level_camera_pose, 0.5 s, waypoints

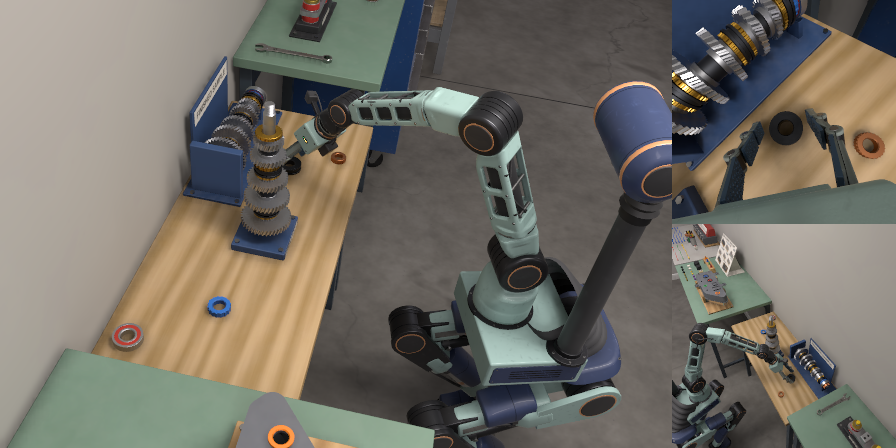R -10 1097 1415, -42 81 41, 70 0 72, 75. Base. Camera 1136, 6 68 73, 100 -9 0
R497774604458581541570500572075 B500500500

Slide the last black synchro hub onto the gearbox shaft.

R497777604458581541570500572075
